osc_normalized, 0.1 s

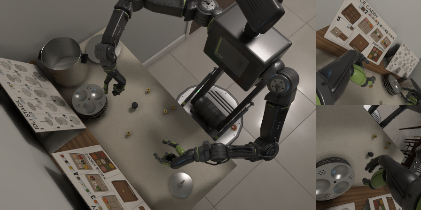R 550 -268 152, 66 18 -73, -72 40 -56, 25, tips 15 27 124, 24 67 125, 6 67 125, -10 40 66, -22 39 60. L 559 93 217, 25 -93 -26, -96 -28 8, 31, tips 15 -15 124, 15 -78 125, 6 -44 74, -10 -40 66, -22 -39 59. Base. Camera 761 267 1349, -26 -27 -93, -76 65 2

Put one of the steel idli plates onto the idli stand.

[-0.007, -0.080, -0.026, -0.125, 0.039, 0.038, 0.48, 0.000, 0.000, 0.000, 0.000, 0.000, 0.000, 0.000, 0.000, 0.000, 0.000, 0.000, 0.000, 0.000, 0.000, 0.000, 0.000, 0.000, 0.000, 0.000, 0.000, 0.000, 0.37, 0.000, 0.000, 0.000, 0.000, 0.000, 0.000, 0.000, 0.000, 0.000, 0.000, 0.000, 0.000, 0.000, 0.000, 0.000, 0.000, 0.000, 0.000]
